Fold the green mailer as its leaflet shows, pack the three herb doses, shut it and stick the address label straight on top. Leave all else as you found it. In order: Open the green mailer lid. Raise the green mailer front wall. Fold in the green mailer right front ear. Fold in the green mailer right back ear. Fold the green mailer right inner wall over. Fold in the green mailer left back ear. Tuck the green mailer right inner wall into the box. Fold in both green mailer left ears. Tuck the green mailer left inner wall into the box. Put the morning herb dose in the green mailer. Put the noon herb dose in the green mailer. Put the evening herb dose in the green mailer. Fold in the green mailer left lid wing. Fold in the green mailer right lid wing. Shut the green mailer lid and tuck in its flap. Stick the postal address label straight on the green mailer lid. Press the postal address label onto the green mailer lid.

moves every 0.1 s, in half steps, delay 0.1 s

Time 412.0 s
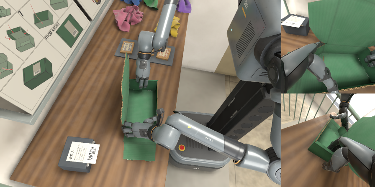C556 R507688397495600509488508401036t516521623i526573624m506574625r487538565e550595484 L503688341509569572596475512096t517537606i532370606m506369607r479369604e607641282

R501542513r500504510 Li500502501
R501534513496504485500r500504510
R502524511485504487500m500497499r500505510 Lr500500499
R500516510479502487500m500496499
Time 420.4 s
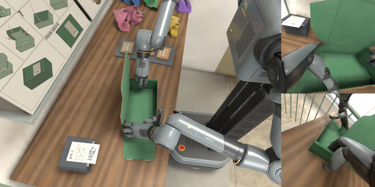C556 R507687399500600510488509401035t516521623i526571625m506572624r487542569e548592483 L503688341509568572596475512096t517537606i532370606m506369607r479369604e607641282

Rr500498499
R504538522
R502542524i500501500r500497499
R504546525m500499500r500497499
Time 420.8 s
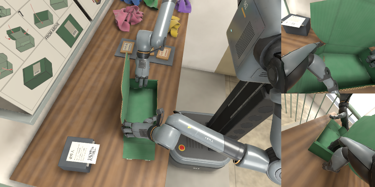C556 R507688398499600510488510401034t516521623i526571625m506571624r487542566e548592483 L503688341509568572596475512096t517537606i532370606m506369607r479369604e607641282

Ri500502500r500496499
hold
Rm500502500
Rr500497501 Li500503501
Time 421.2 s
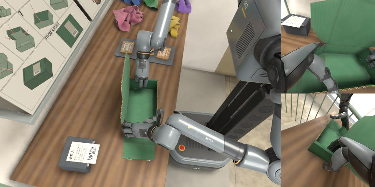C556 R507688398498599510489510401034t516521623i526573625m506570624r487541565e548592483 L503688340509568572596475512096t517537606i532370606m506369607r479369604e607641282

R505542531499508487500t500503500i500497500m500498500r500498502
R506532526485508489500t501502500i500499500m500499500r500499502e515514516 Lr500501500
R506524522473508490500t501506499i500497499m500497499r500499501
R508516513466508492500t501511498i500495499m500495499r500500498 L498518499
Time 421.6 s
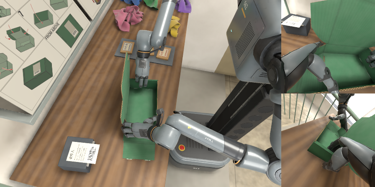C556 R507688398499600503488502401031t517523623i526571625m506570624r487542566e549592484 L503688341509568572596475512096t517537606i532371606m506369607r480370604e607641282

R508510506468508496500t501514497i499493499m500493498 Lt489492504r500500501
R503506500481506496500r500500497 L500516497i500501502
R498504496t501508498i499494499m500492498r500500497
R498504493498502496500t500505499i500494499m500492498r500500497 L501516496
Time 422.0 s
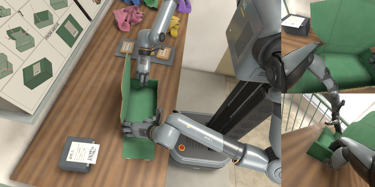C556 R509688398499599485485485402012t518538620i525566624m506567624r487542563e555597490 L503688341509569572596475512096t517537606i532371607m506369607r480370604e607641282

R498502493i500494499m500493498r500500497 Li500501501
R498502493t500503500i500495499m500493498r500500497
R498502493t500503499i500495499
Rt500505499m500494499r500501497 Li500501500
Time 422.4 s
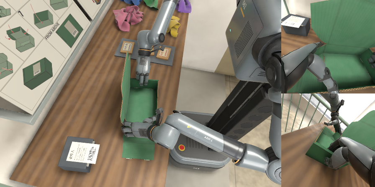C556 R508688397500599484484484403006t518539621i525561623m506562623r487542559e555598489 L503688341509569572596475512096t517537606i532371607m506369607r480370604e607641282

Rt501506498 Lr500499499
Rt501507498r500501498 Lt490492504
Rt501508498i500497500
hold
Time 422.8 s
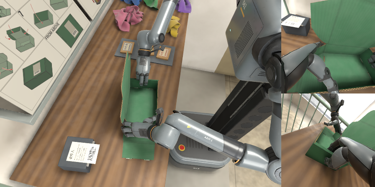C556 R508688397500599484484484403005t518539621i525560623m506561624r486543557e555598489 L503688341509569572596475512096t517537606i532371606m506369607r479369604e607641282

R498502499i500496499m500495498
Rt501509497m500494498 L500516497i500500501
hold
hold
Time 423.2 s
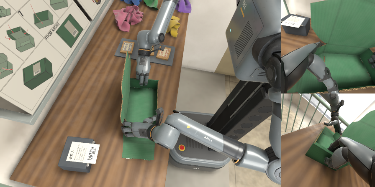C556 R508688397500599484484484403005t518539621i525560624m506561624r486543557e555598489 L503688341509569572596475512096t517537606i532370606m506369607r479369604e607641282

Rm500494498
Li500501500
R498510496499500502500
R498516493
R497520490498498503500 Lt491492504r500501500
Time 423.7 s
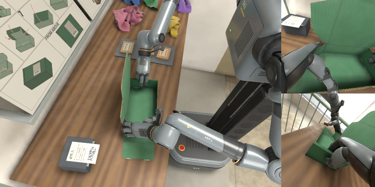C556 R508688396499599483484483403005t518539621i525559623m506560624r486543557e555598489 L503688341509569572596475512096t516537606i532370606m506369607r479369603e607641282

R497524490
R497524490500500500500t501509497i500496499m500494498
Li500501501
L498518496
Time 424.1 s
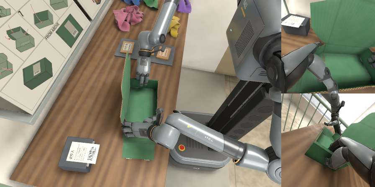C556 R508688396496598482485482403005t518537622i525558623m506559623r486543556e555599489 L503688341509569572596475512096t516537606i532370606m506369607r480370604e607641282

hold
hold
R498524496
R497528498 Li500502501
R498532499
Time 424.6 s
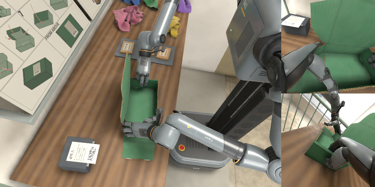C556 R508688396496598482486482403005t518536622i524557623m506558623r486543556e555599489 L503688341509569572596475512096t516537606i532370606m506369607r480370604e607641282

R499534502 Lt492492504i500502502
hold
hold
Li500503502
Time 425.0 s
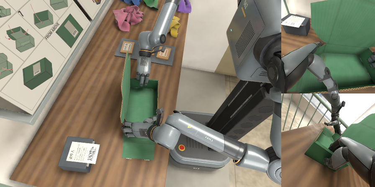C556 R508689396495598482486481403005t518536622i524557623m506558623r486543556e556599489 L503688341509569572596475512096t517537606i532369606m506369607r480370604e607641282

hold
Rt500509498m500496499
Rt500507499i500499500m500498499
Rt500505499i500500501
R499538502t500504499m500499499
R499542502t500503499i500501500m500499500e494516488
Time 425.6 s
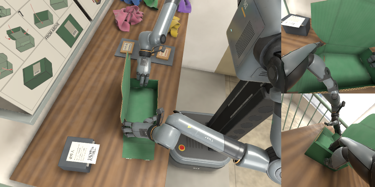C556 R508689396494598482486481403006t517535622i524558624m506559623r486543556e556599489 L503688341509569572596475512096t517537606i532370606m506369607r480370604e607641282

R499542504e494516488 Lt492493504
R499542504t500503499e497520490 L495520496
Rm500499500r500499502e500522493 Li500503502
Rr500499503 Lr500499500
